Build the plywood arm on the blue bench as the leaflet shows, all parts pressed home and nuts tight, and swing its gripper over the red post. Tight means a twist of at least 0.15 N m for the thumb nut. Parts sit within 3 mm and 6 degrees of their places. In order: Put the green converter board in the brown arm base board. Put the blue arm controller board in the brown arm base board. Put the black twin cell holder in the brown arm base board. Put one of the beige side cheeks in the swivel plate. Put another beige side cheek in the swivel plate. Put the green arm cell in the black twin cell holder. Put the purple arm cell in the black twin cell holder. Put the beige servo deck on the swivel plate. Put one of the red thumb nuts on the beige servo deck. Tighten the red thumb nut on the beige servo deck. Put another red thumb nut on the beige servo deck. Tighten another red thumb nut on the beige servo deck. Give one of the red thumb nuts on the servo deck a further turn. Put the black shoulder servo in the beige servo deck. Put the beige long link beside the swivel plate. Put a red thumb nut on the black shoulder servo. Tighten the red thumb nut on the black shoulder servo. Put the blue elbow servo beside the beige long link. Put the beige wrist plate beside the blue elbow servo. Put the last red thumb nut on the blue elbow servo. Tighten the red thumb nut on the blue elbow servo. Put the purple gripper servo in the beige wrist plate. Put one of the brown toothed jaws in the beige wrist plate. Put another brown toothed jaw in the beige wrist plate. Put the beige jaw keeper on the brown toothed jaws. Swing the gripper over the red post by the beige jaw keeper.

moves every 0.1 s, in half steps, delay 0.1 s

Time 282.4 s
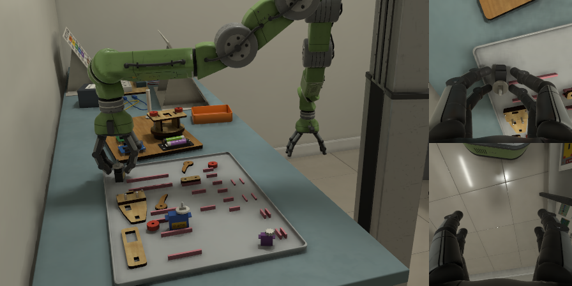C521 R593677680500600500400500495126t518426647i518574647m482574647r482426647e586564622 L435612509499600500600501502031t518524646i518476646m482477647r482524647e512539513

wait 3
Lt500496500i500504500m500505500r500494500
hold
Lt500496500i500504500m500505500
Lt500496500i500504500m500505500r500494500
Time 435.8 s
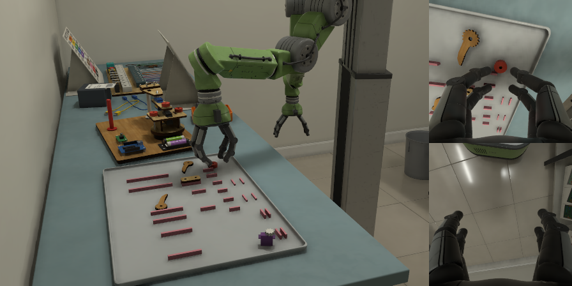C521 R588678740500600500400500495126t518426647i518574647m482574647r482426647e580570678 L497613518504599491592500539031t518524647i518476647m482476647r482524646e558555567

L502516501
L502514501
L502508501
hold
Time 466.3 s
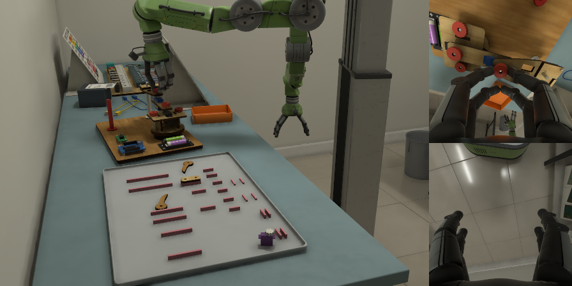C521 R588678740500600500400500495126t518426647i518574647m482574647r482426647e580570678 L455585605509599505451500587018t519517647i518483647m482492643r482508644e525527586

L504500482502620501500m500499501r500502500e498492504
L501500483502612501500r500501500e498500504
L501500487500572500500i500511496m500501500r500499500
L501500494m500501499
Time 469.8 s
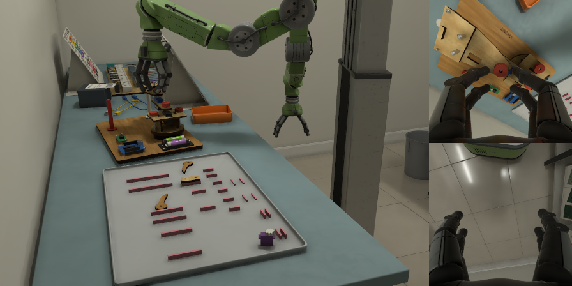C521 R588678740500600500400500495126t518426647i518574647m482574647r482426647e580570678 L449584599496600491590500456038t519527647i518473647m482473647r482527647e524546588

L519504497500382500500e496484500
L518504499500390500500e496492500
L511502500500430500500
L504500500500474500500
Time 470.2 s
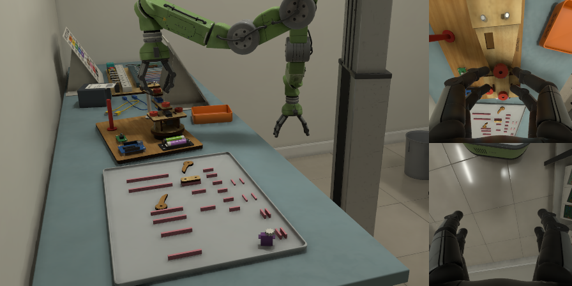C521 R588678740500600500400500495126t518426647i518574647m482574647r482426647e580570678 L453585598503600491593500536038t519527647i518473647m482473647r482527647e523544588

hold
L503498499500500500500
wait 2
Lt500496500i500503500m500503500r500497500
Lt500491500i500509500m500508500r500491500
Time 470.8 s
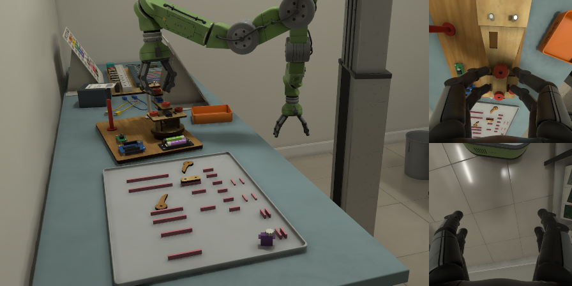C521 R588678740500600500400500495126t518426647i518574647m482574647r482426647e580570678 L453585599504600491591500540038t519527647i518473647m482473647r482527647e523544588

Lt500495500i500503500m500503500r500497500
Lt500494498i500509498m500508498r500492498
Lt500497500i500503500m500502500r500498500
Lt500495500i500505500m500504500r500495500
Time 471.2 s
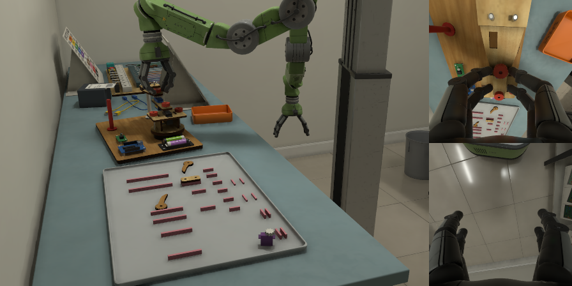C521 R588678740500600500400500495126t518426647i518574647m482574647r482426647e580570678 L453585599504600491592500540026t519520647i518479647m482479646r482521646e523544588

Li500499501m500503501
Lt500502500i500499500m500504500r500496500
Lt500495498i500509497m500506498r500494498
Lt500489496i500516494m500512495r500488495
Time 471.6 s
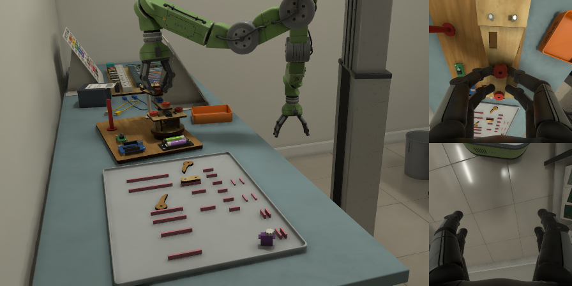C521 R588678740500600500400500495126t518426647i518574647m482574647r482426647e580570678 L453585599504600491592500540022t519518647i518480647m482483646r482516646e523544588

Lt500484494i500522491m500517492r500483492
Lm500514494
Lr500491496
Li500520492m500507497r500493497
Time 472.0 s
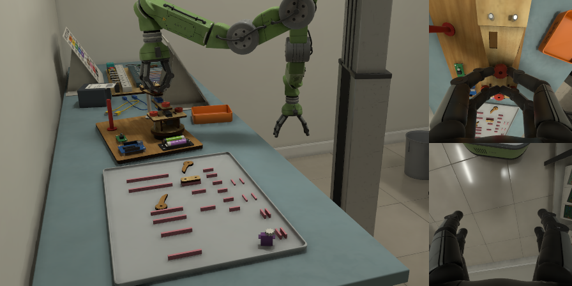C521 R588678740500600500400500495126t518426647i518574647m482574647r482426647e580570678 L453585599504600491592500540018t519516646i518483646m482494642r482506642e523544588

Li500519493m500506498r500494498
Lt500487495m500505498
L501500498500504500500i500518493r500495498
L499500497500524500500t499488496i500517494m500504499
L497498497500548500500t499489496i500516494m500503499r500497499
L493500497500580500500i500515495
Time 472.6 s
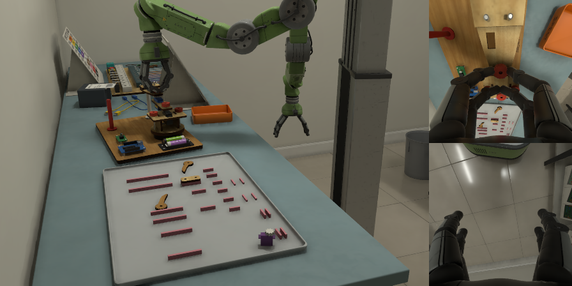C521 R588678740500600500400500495126t518426647i518574647m482574647r482426647e580570678 L453585598503600491596500529018t519517647i518483646m482493643r482506642e523544588

L487500499502606501500t500490496i500515495m500502499r500498499
L487500501502616501500t500491497i500513496m500501500r500499500
L489500504500618500500
L490500507500618500500i500512496m500499500r500500499
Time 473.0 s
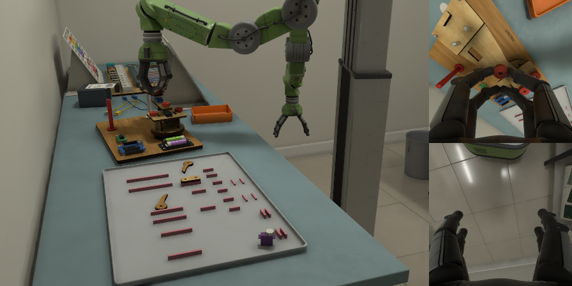C521 R588678740500600500400500495126t518426647i518574647m482574647r482426647e580570678 L450585599496600492590500455018t518517647i518482647m482493643r482507643e524544588

L491500509502618501500t500492497r500501500
L494500513502620501500t500493497i500511496m500499500
Re498500499 L498500514501620503500r500501501e509488495
L502500514501618503500t500491497i500512496m500501500r500499500
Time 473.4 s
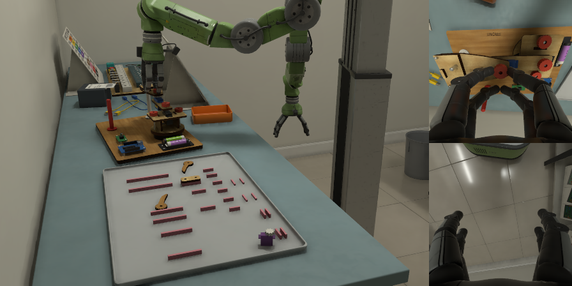C521 R588678740500600500400500495126t518426647i518574647m482574647r482426647e580570678 L448585602491600498523500403018t518517647i518482647m482492643r482507643e526543587

L505500513500618500500t500490496i500514495m500503499r500497499
L508500512500618500500t500488496i500516494m500505498r500495498
L512500512502618501500t500489496i500515494m500504498r500496498
L516500509502620501500t500490496i499514495m500502499r500498499
